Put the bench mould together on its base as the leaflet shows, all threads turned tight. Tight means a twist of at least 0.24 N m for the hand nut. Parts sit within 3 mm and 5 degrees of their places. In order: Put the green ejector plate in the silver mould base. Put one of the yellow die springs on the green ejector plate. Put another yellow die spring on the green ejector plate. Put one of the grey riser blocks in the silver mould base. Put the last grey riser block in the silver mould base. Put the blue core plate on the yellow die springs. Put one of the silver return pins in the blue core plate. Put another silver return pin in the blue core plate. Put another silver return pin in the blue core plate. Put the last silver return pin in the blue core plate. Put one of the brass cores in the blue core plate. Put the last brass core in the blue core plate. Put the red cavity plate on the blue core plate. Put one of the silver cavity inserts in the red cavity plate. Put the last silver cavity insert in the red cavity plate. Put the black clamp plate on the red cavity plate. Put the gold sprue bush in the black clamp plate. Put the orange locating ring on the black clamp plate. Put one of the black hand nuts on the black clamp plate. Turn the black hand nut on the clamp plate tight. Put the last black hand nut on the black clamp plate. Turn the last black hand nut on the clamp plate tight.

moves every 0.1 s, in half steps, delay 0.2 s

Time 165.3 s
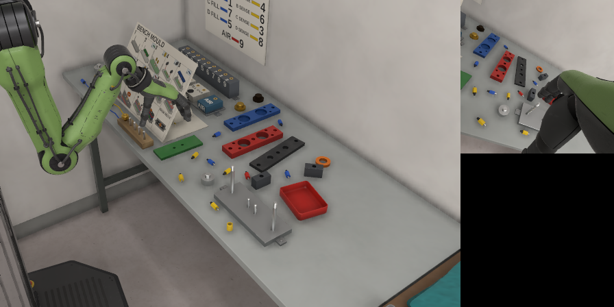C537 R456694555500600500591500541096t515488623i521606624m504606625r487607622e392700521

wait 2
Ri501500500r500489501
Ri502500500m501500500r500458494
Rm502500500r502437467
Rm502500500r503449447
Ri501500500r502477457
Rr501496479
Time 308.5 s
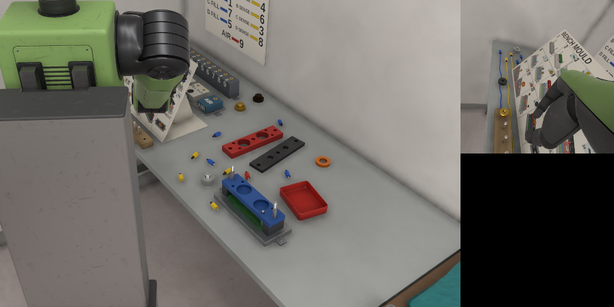C537 R426717632483598506490493599010t515528625i515565626m507543574r490540566e452665535

hold
hold
hold
hold
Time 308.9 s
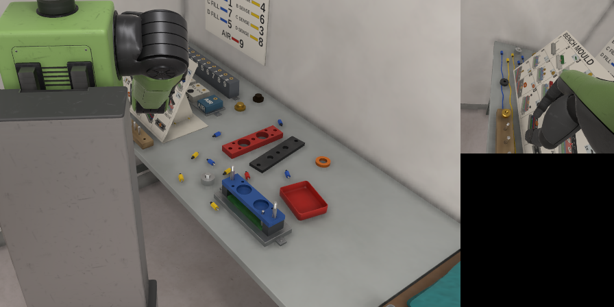C537 R424718633484599505490493599010t515528625i515565626m507543574r490540566e452665535

hold
hold
R499510502e500510500
R500524500e500524500
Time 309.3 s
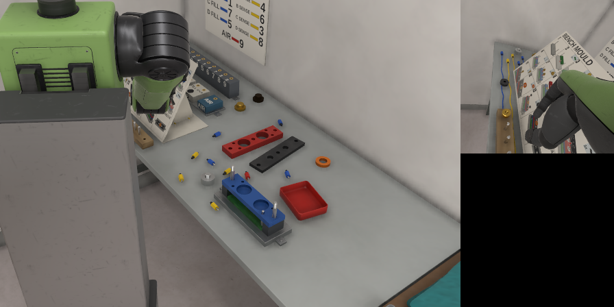C537 R424718633484599505490493599010t515528625i515565626m507543574r490540566e452665535

R501538498e500538500
R500546500e500542500
R500554500e502542501
R500550500e501540503
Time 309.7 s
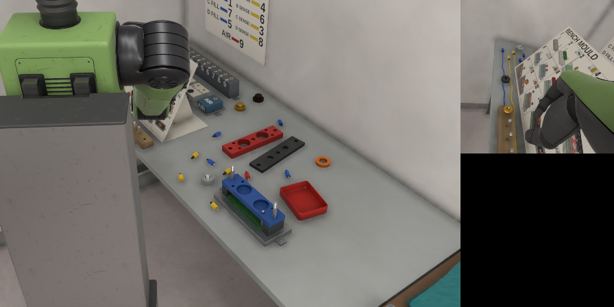C537 R424727633484599505490493599010t515528625i515565626m507543574r490540566e452672535

R500542500e500538500
R500536500e500538500
R500536500e500540500
R500538500e500542500
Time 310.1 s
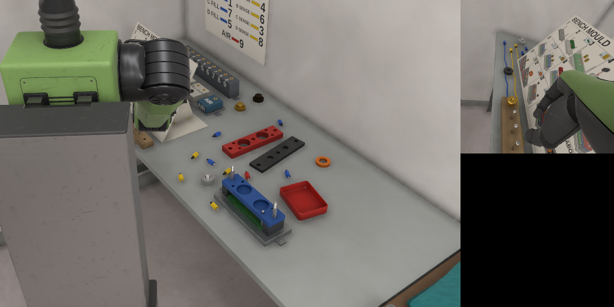C537 R424736633484599505490493599010t515528625i515565626m507543574r490540566e452680535

R500540500e500542500
R500536500e500542500
R500524500e498540499
R500510500
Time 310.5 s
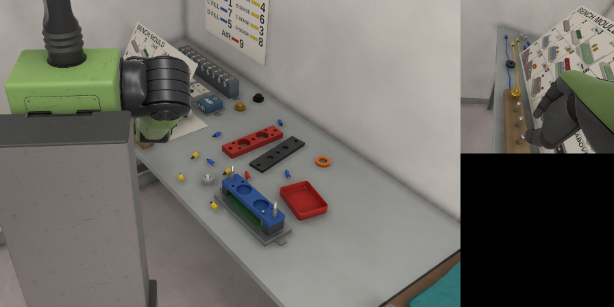C537 R424745633484599505490493599010t515528625i515565626m507543574r490540566e452689535

hold
hold
hold
hold
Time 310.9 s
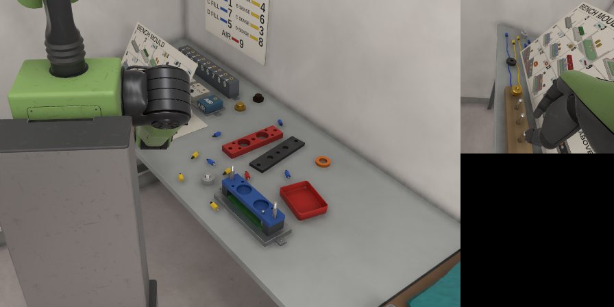C537 R424745633484599505490493599010t515528625i515565626m507543574r490540566e452692535

R500516500
R501530498
R501534498500502500500
R503532499
R500526500
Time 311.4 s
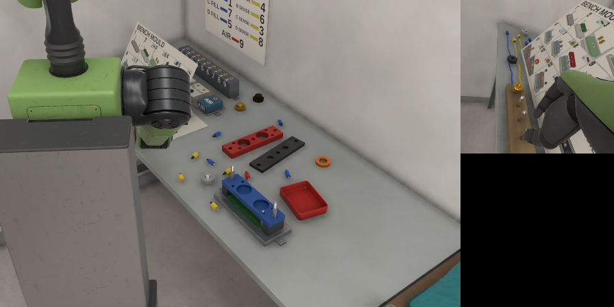C537 R424750633484598505490493599010t515528625i515565626m507543574r490540566e452692536

R500520500
R500510500
hold
hold
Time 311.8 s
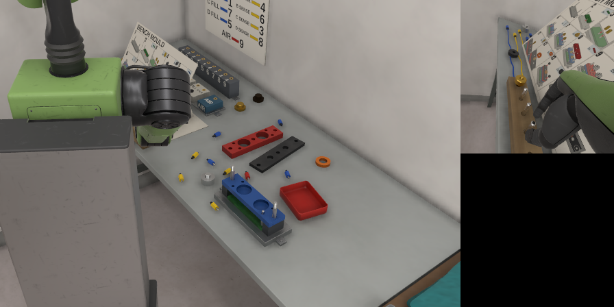C537 R425754633484599505491493599010t515528625i515565626m507543574r490540566e452690537

Rt500506500i501494500
hold
Rt500506500i501494500
Rt500506500i500494500
Rt500505500i500495500
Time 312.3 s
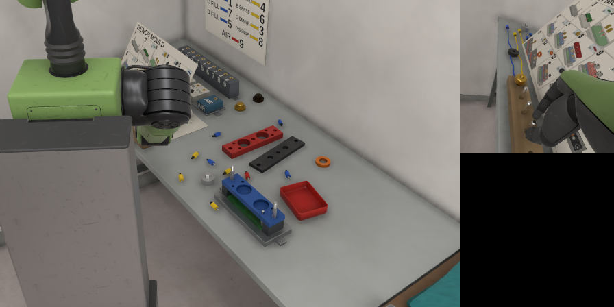C537 R425754633484599506491493599002t515534625i516559626m507543574r490540566e452690537

Rt500506500i501494500
Rt500504498i501496498
Rt500508497i501491497m500500498r500500499
Rt501512495i502488495m500500497r500500497
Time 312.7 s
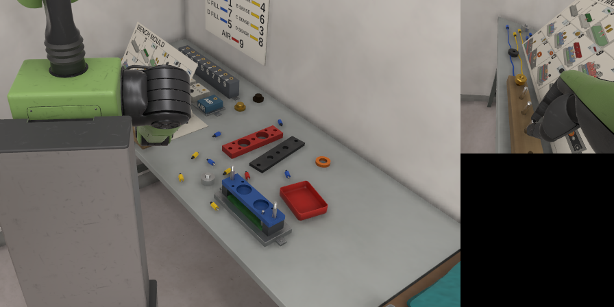C537 R425754633484599506491493599000t515537625i516556627m507543574r490540566e452690537

Rm500500497
Rt501512496i502487495m500500497r500500497
Rm500500497r500500497
Rm500500497
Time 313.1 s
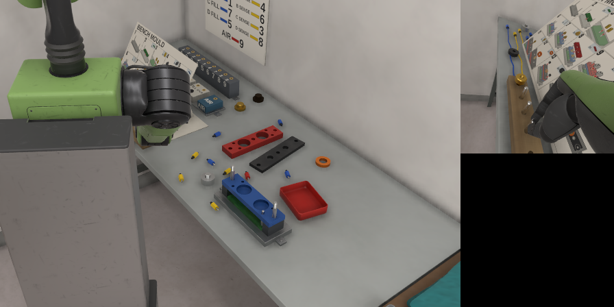C537 R425755633484599506491493599000t515538624i516555626m507543571r490540563e452690537

Rm500500497r500500497
hold
R500492500m500500497r500501497
R500474500
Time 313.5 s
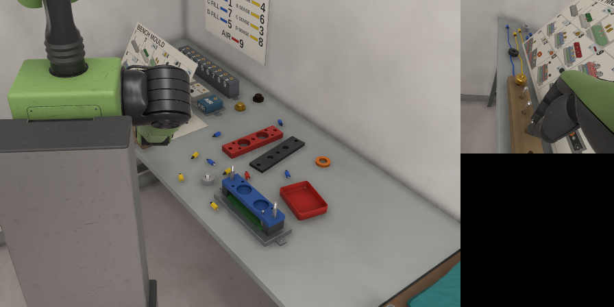C537 R425755633484599506491493599000t515538624i516555626m507544567r490541559e452690537

R502456496m500500497r500501498
R506442492
R519440480500502500500m500501498r500501499
R536442464499506502500
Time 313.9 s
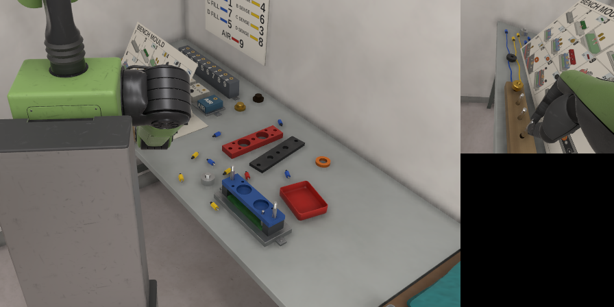C537 R426744632483598506491492599000t515538624i516555626m507544564r490542557e452693534

R551450448499510502500
R562456435499514502500
R572466429497516501500
R575474428497518501500
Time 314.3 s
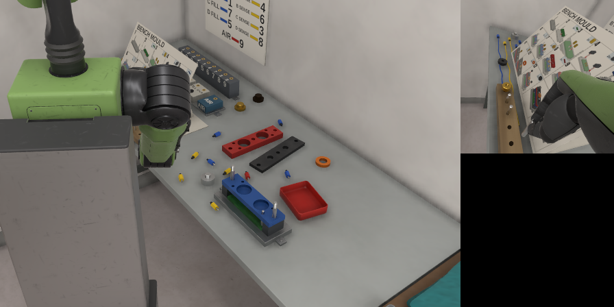C537 R436734622483598507498492600000t515538624i516555626m507545563r490542556e457703523

R576478426498520499500
R576482424498520499500
R576484424498522499500
R577488423498524499500
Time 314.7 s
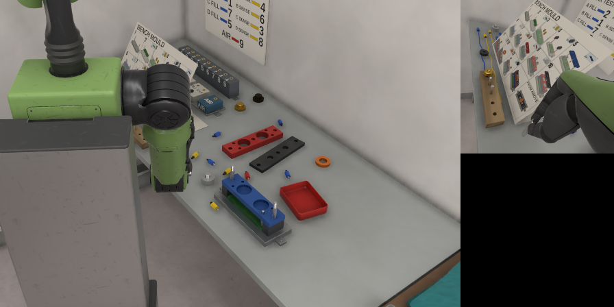C537 R454728603484598509514493599000t515538624i516555626m507545563r490542556e466710510

R576492424498526499500
R576496424498526499500
R577498423498528499500
R579500424499528497500
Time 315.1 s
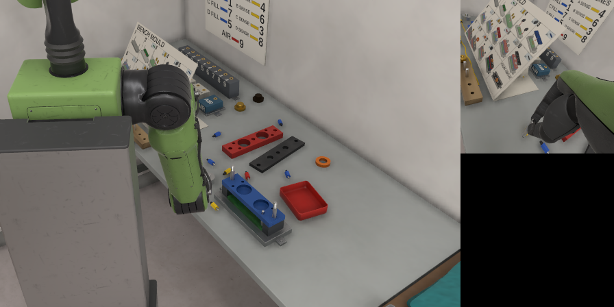C537 R468726589486598511531493595000t515538624i516555626m507545563r490542556e481714495

R579502424499528497500
R576504424499528497500
R575508424499528497500
R575512424501526498500
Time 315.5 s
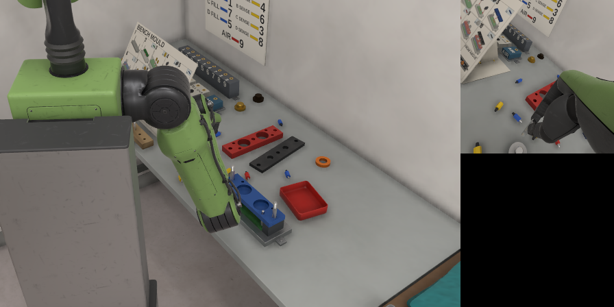C537 R485727572490599514550493586000t515538624i516555626m507545563r490542556e501710480

R571516426501522498500
R565522434499518497500
R552528450498512499500
R533532470497506501500
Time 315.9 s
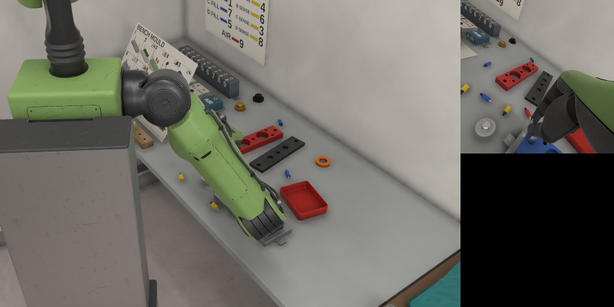C537 R501730556494599516563492577000t515538624i516555626m507545563r490542556e523695465

R517526484t502512496r500501499
R505514494
R501502498500500500500
hold
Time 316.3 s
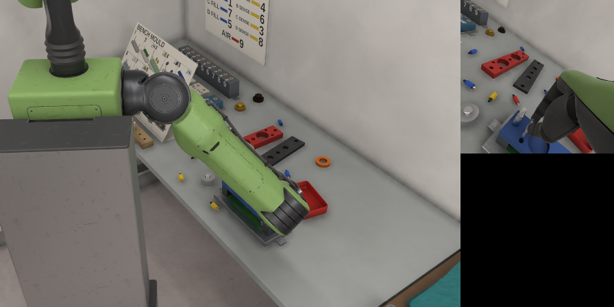C537 R505735552493599515565493575000t515538624i516555626m507545563r490543555e529689461

hold
R500506500497508501500
R500510500494514504500
R498510499494516504500
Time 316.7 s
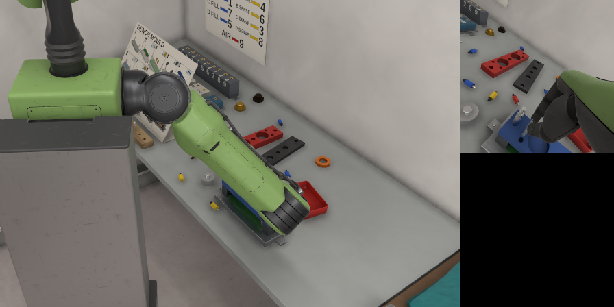C537 R506736552493599514567494574000t515538624i516555626m507545563r490543555e529690461

R498508499495512502500
R498510499497504501500
R501516498498496499500
R501526498500488500500
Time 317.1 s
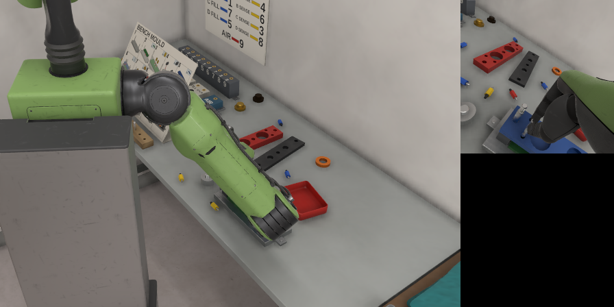C537 R505738551492599511573498569000t515538624i516555626m507545563r490543555e524694462

R500534500500484500500
R500538500500484500500
R500536500500486500500
R500522500
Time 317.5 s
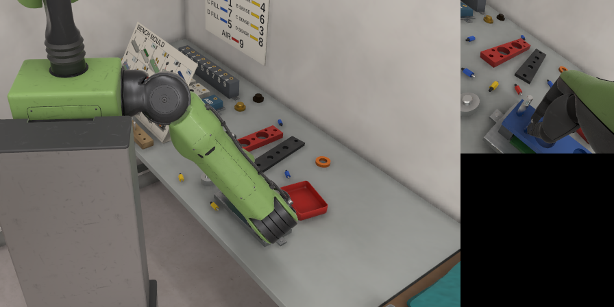C537 R505745551491599510566498576000t515538624i516555626m507545563r490543555e523694459

hold
hold
hold
Rt501506498i501494498
Rt501500500i500499500
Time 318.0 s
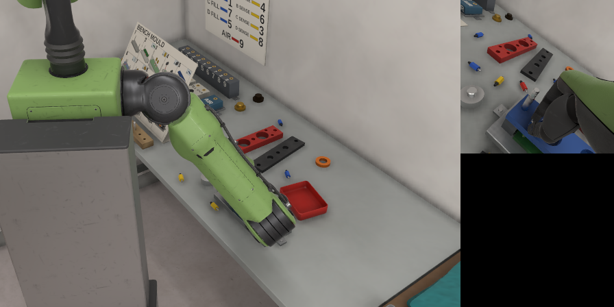C537 R505747551491599510563498578000t515538624i516555626m507545563r490543555e523694458

Rt500498500i500501500
R502504501500500500500t500497500i500503500
Rt500496500i499504500
Rt500493500i499507499m500500502r500499503
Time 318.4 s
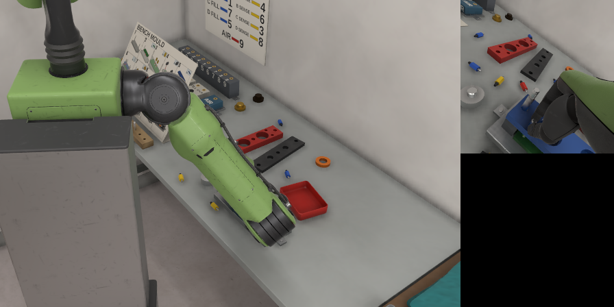C537 R505747551491599510563498578000t515537624i516557626m507545563r490543555e523694458

Rt500492501i499507500m500499505r500499505
Rt500492501i499507500m500499504r500499505
Rt500492501i499505500m500499507r500499505
Rt501492501r500499505
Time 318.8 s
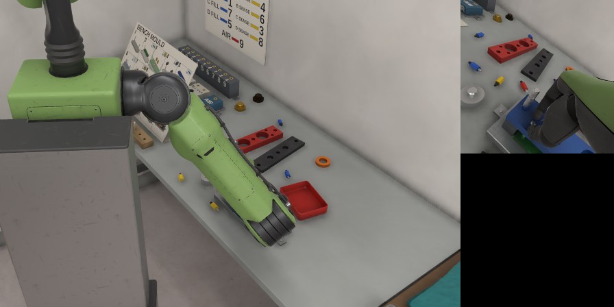C537 R505747551491599510563498578005t515533623i515563625m507544568r490542560e523694458

R500492500500504500500t500496501i500501500m499500506r500498505
R500476500500510500500t500505500i500498500m499500503r500499503
R500454500501514498500t500510498i501492498m500500499r500500499
R501436498499514493500t501512497i502489497m500500497r500500497
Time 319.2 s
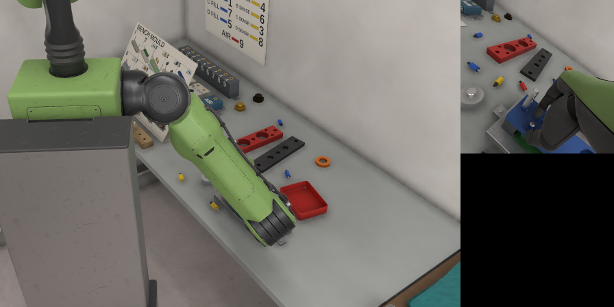C537 R505744551491599510566498575008t515530624i515564625m506543574r490540566e523694459

R501434498496510489500t500497501i500502501m500500501r500500501
R504444497493508487500t500493502i499506502
R506464496488504487500
R507482499488500489500t500497500
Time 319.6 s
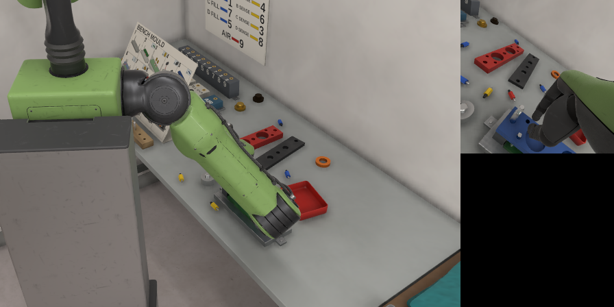C537 R506731551499600507571495570007t515531624i516563625m506543574r490540566e525693464

R504492500492500494500
hold
hold
hold
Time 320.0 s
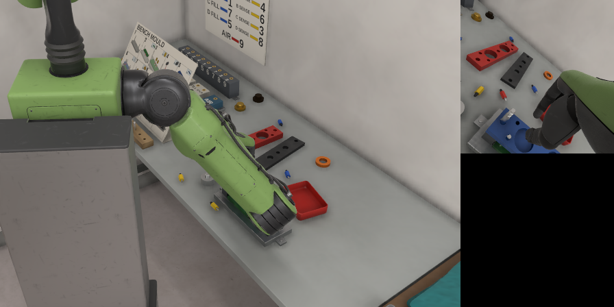C537 R507730550503600502571496570009t515529624i515564625m506543574r490541566e524695467

B500500505
R500500500 B500500519
B500500536
B500500544
B500500539
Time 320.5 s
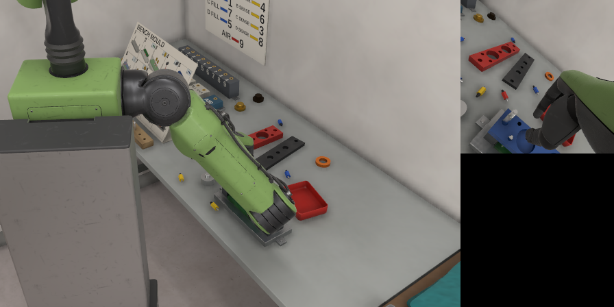C537 R504730553503600503568496573009t515529624i515564625m506543574r490541566e523695472

B500500523
hold
hold
hold
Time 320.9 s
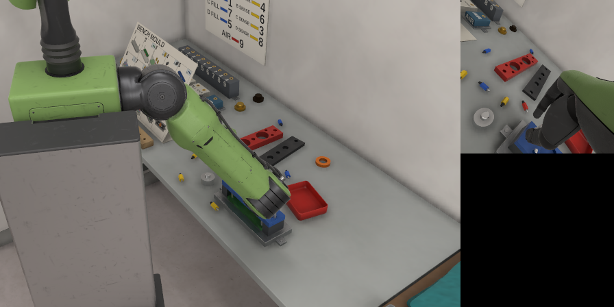C537 R494730560503600503561496579009t515529624i515564625m506543574r490541566e522695480

hold
hold
R483494518500494500500
R465488537499486502500
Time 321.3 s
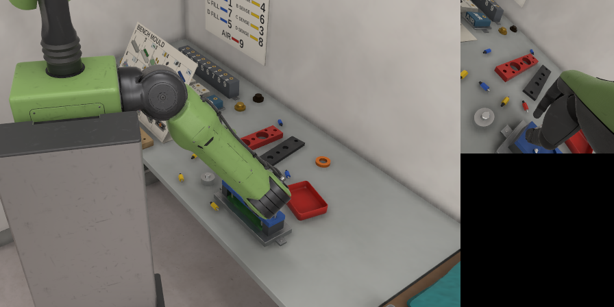C537 R494730560503600503561496579009t515529624i515564625m506543574r490541566e522695480

R446490558501478503500
R434496571501472506500
R427500579501468506500
R426502580502468504500
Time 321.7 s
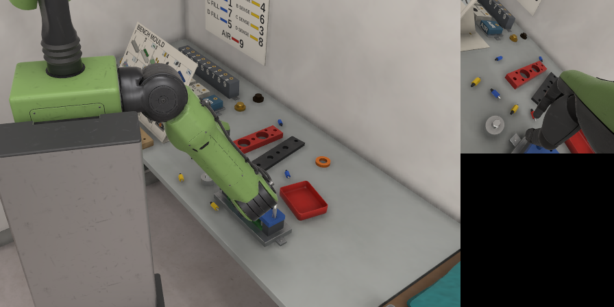C537 R484728571500600503549497587009t515529624i515564625m506543574r490541566e508705488

R426502580502468504500
R426504580503468502500
R423508581503470502500
R424508579503472502500
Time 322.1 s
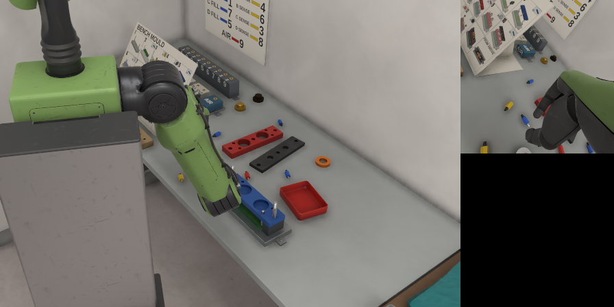C537 R470729587497600503529498596009t515529624i515564625m506543574r490541566e488712501

R424510579503474502500
R424512579503476502500
R426514580503478502500
R426516580503478502500
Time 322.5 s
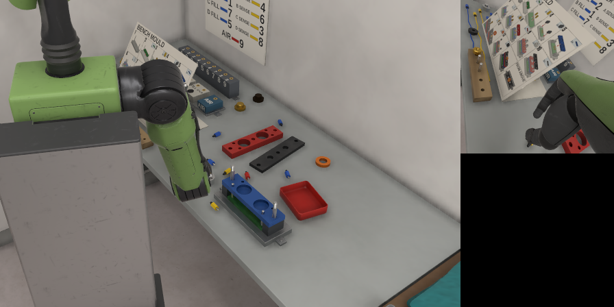C537 R451731606495600504506496600009t515529624i515564625m506543574r490541566e471710514

R425518577503480502500
R425520577503482502500
R428524577504484501500
R434528571503486499500
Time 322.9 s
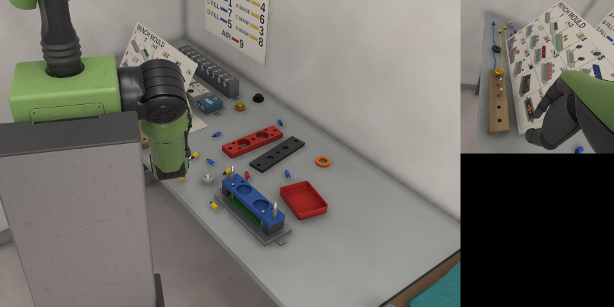C537 R434735624493600505491495599009t515529624i515564625m506543574r490541566e458703528

R445532559503488499500
R456534547503490499500
R473534530
R486530517502498501500
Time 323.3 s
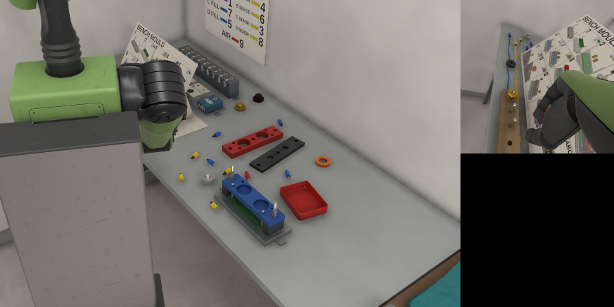C537 R422740636494600505481494598009t515529624i515564625m506543574r490541566e450692541

R495520507
hold
hold
hold
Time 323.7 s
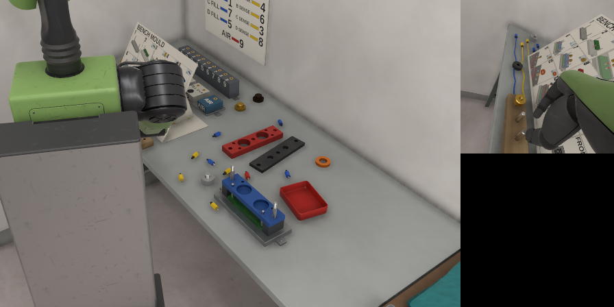C537 R419745640493600506479493598009t515529624i515564625m506543574r490541566e449688544

R503516499
R503532499
R503536499
R502532501
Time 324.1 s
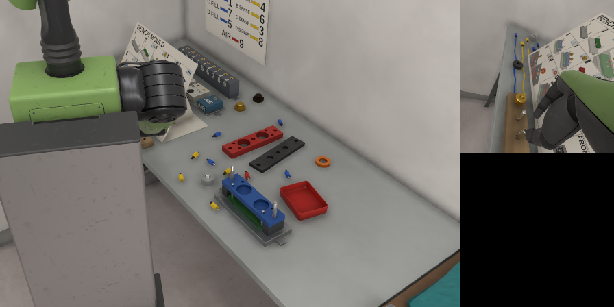C537 R420750640493600506480493598009t515529624i515564625m506543574r490541566e449688545

R500524500
R500518500
R501510498
hold
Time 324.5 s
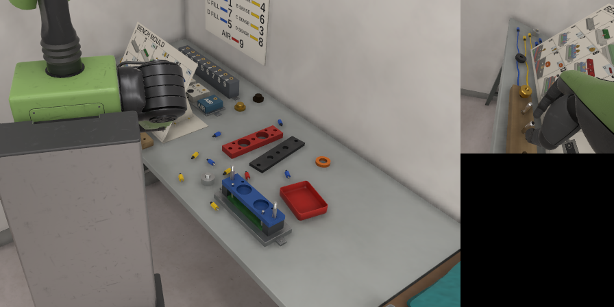C537 R420755639494600506480493598009t515529624i515564625m506543574r490541566e448685547

hold
Rt500504500i500497500
Rt500505500i500496500
Rt500505500i500495500
Rt500504500i501495500
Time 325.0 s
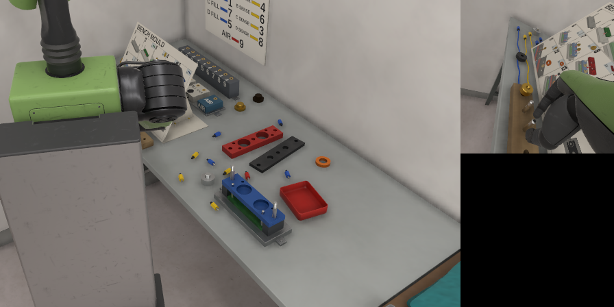C537 R420755639494600506480493598006t515532624i515562625m506543574r490541566e448685547

Rt500504500i501495500
Rt500504500i501495500
Rt499504500i500495500
Rt500501499i500498499
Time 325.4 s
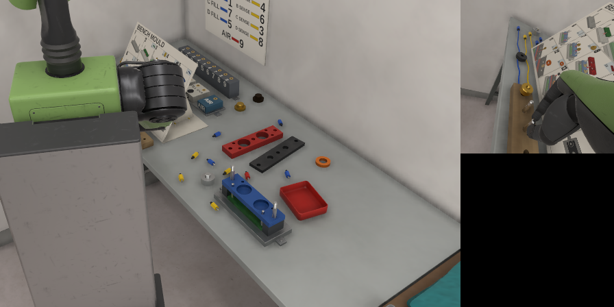C537 R420755639494600506480493598000t515536624i516557626m506543574r490541566e448685547

Rt501505498i501494498m500500499r500500499
Rt502510496i502491496m500500497r500500497
Rt501510497
Ri501491497m500500497r500500497
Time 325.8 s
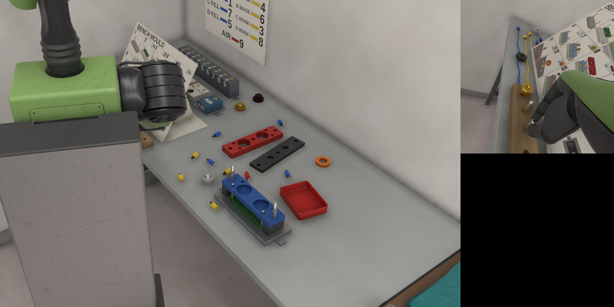C537 R420755639494600506480493598000t515537624i517555625m506543573r490541565e448685547

Rt501510497i501491497m500500497r500500497
Rt501508498i501493498m500500497
Rt500502500i500498500m500500497r500500497
Ri500499500m500500497
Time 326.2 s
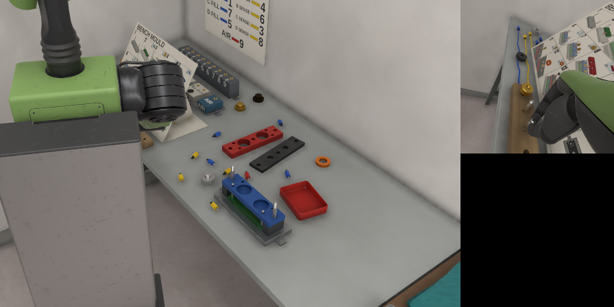C537 R420755639494600506480493598000t515542623i517551624m506543570r490541562e449685547

Rt500499501i499503501m500500506r500500506
R497500501t500502501
hold
Rt501502499i501496499r500500501
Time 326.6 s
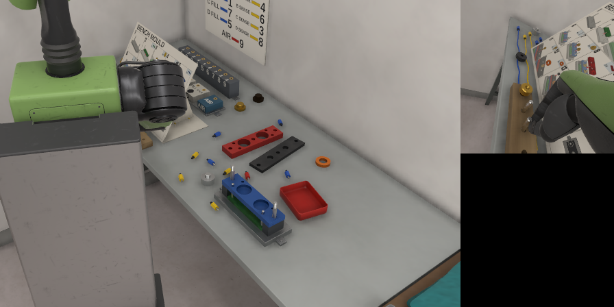C537 R420755639493600506480493598000t515540624i516554626m506543573r490540565e448685547

Rt501506497i501491497m500500498r500500498
Rt501511496i502486496m500500497r500500497
Rt501506498i501492498m500500497r500500497
Rt501503500i501496499m500500497r500500497
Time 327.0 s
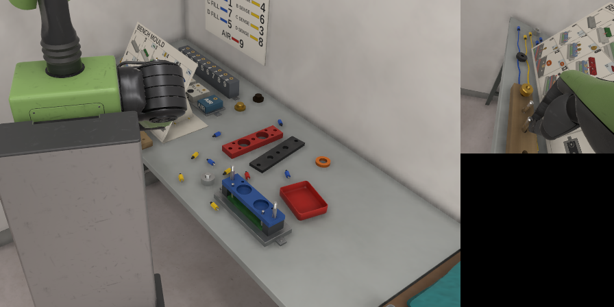C537 R420755640493600506480493598000t515543623i517552625m506543572r490541564e448685547

Ri501495498m500500497r500500497
Rt501503499i500496498m500500498r500500498
Rt501497500i500503500m500500501r500500501
Rt501490500i499510500m500500504r500500504
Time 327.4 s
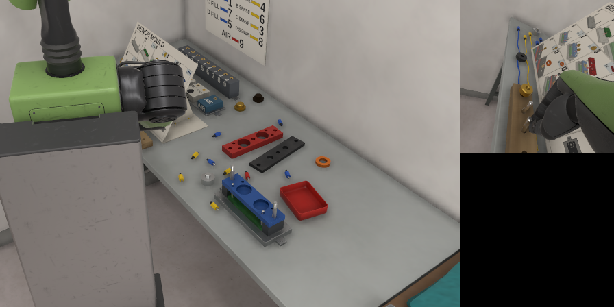C537 R420755640493600506480493598000t514541624i517552626m506543569r490541561e448685547

Rt501488500i499512500m500500505r500500505
Rt500490500m500500502
Rm500500502
hold
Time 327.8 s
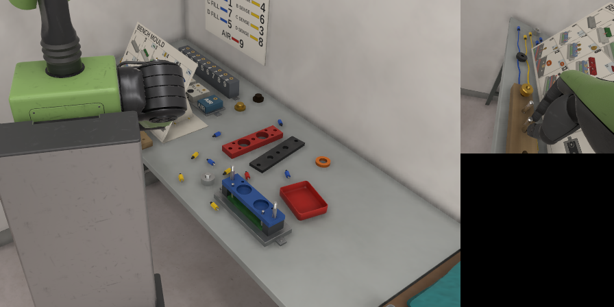C537 R420755640493600506480493598006t515532624i516562625m506543573r490540565e448685547

hold
hold
hold
R492500502
R486500503500498500500
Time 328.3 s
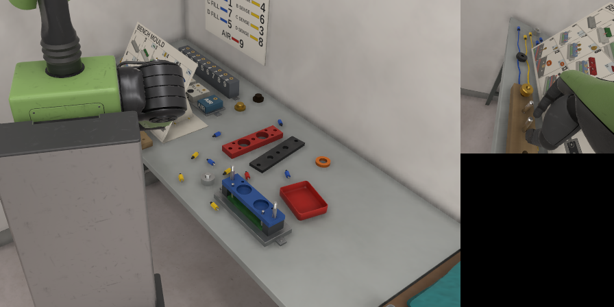C537 R419755640493600506480493598010t515529624i516565625m506543575r490541566e448685547

hold
hold
R500498500
hold
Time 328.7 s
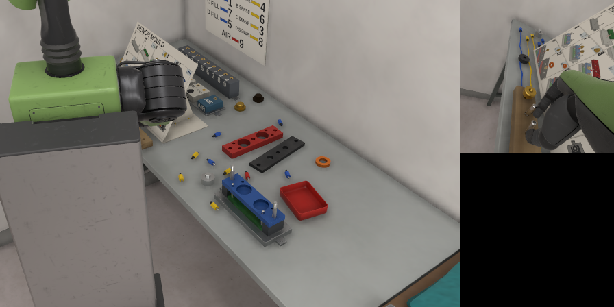C537 R418755640493600506479493597010t515529624i516565625m506543575r490541566e447683548

Rt500504500i500496500
Rt500505500
Rt500505500i500495500
Rt500504500i500495500
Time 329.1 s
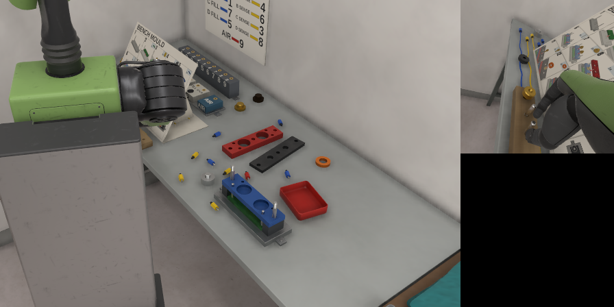C537 R418755640493600506479493597006t515531624i516562625m506543575r490541566e447683548

Rt500504500i500495500
Rt500499500i501495500
Ri501495500
Ri501495500
